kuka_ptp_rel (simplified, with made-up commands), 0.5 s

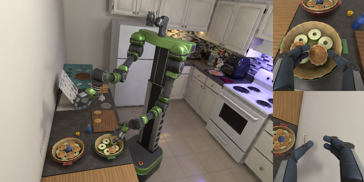R joints -23 63 54 -6 -96 23, 865 50 1281, 88 1 -48, 48 -6 87, 26, tips 0 -22 145, 12 21 147, -12 21 146. L joints 5 6 91 51 -87 39, 619 142 939, 66 -26 -71, -47 -88 -12, 48, tips 0 33 146, 12 -30 147, -12 -34 147. Torso joints 729. Camera 1327 875 1916, -68 -56 -47, -68 72 13

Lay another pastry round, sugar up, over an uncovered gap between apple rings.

R: PTP_REL {A1 -0.01, A2 -0.04, A3 0.10, A4 -0.01, A5 -0.06, A6 0.00}
R: GRIP(26.8)
L: PTP_REL {A1 2.25, A2 1.39, A3 -3.18, A4 0.51, A5 -1.63, A6 -3.68}
L: GRIP(32.8)
